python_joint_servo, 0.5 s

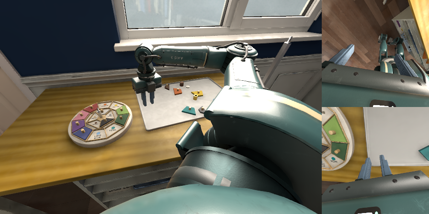R joints 108 78 -105 111 -85 91 55, 398 -381 105, 1 1 -100, -38 -92 -1, 24. L joints 12 139 24 100 -32 108 -154, 276 312 423, 0 0 -100, 0 -100 0, 110. Torso joints 374. Base. Head -52 40. Camera 82 -67 447, 47 -60 -64, -79 -61 0
right.servo_j([1.883, 1.353, -1.829, 1.930, -1.488, 1.581, 0.962])
right.gripper.move(0.024)
left.servo_j([0.203, 2.434, 0.414, 1.746, -0.553, 1.880, -2.691])
left.gripper.move(0.110)
torso.move(0.374)
base.move(0.000, 0.000, 0.000)
head.move(-0.909, 0.699)

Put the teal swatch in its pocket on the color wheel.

right.servo_j([1.971, 1.785, -1.811, 1.957, -1.586, 1.740, 0.574])
left.servo_j([0.203, 2.436, 0.415, 1.743, -0.553, 1.881, -2.692])
